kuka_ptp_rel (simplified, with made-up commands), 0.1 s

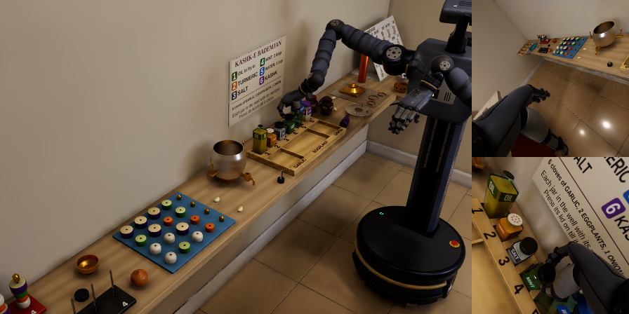R joints 53 107 -78 123 -135 72 -84, 317 -579 113, -12 -7 -99, 43 -90 1, 35, tips 16 22 124, 24 72 126, 7 73 125, -10 43 56, -22 42 51. L joints 86 18 -54 99 60 -102 45, 545 15 367, 0 0 -100, -93 37 0, 96, tips 15 12 123, 21 -106 124, 4 -106 125, -13 -107 122, -28 -104 102. Torso joints 675. Base. Camera 2115 491 1192, -67 -51 -53, -61 79 1

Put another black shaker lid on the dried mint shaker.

R: PTP_REL {A1 -0.23, A2 -0.19, A3 -0.30, A4 -0.14, A5 -0.38, A6 -0.27, A7 0.39}
R: GRIP(19.9)
